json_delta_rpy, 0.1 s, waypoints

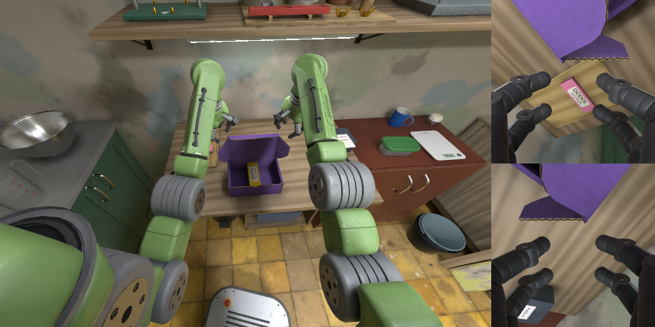R 690 -30 226, 24 7 -97, 56 80 20, 44, tips 18 -30 147, 18 30 147, -18 31 146, -18 -30 147. L 614 226 225, 25 7 -97, -90 38 -20, 44, tips 19 30 146, 18 -30 147, -18 -30 146, -18 29 147. Base. Camera 112 17 688, 62 13 -77, 20 -98 0

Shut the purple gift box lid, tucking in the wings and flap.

{"right": {"position": {"x": -1.2, "y": 1.5, "z": -12.7}, "rotation": {"roll": -0.2, "pitch": -0.5, "yaw": 0.3}, "thumb": {"thumb_x": 0.4, "thumb_y": 0.5, "thumb_z": -0.4}, "index": {"index_x": 0.0, "index_y": 0.8, "index_z": -0.2}, "middle": {"middle_x": 0.0, "middle_y": -1.1, "middle_z": 0.6}, "ring": {"ring_x": 0.0, "ring_y": 0.5, "ring_z": 0.1}}, "left": {"position": {"x": -0.5, "y": -0.8, "z": -11.3}, "rotation": {"roll": 0.0, "pitch": -0.5, "yaw": -0.3}, "grip": 0.34, "thumb": {"thumb_x": 0.0, "thumb_y": -0.3, "thumb_z": 0.0}, "index": {"index_x": 0.0, "index_y": 0.1, "index_z": -0.1}, "middle": {"middle_x": 0.0, "middle_y": 0.0, "middle_z": 0.1}, "ring": {"ring_x": 0.0, "ring_y": 0.3, "ring_z": 0.1}}, "base": {"forward": 0.0, "left": 0.2, "turn_left": 0.0}}
